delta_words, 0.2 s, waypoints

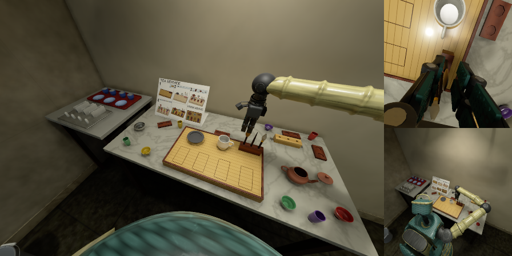R 287 445 496, 0 100 0, 38 0 92, 22. Base. Camera 654, 0 67 74, 100 0 0

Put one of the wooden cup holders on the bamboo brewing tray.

R left 4 up 32 away 11 tipaway 0 B500500500
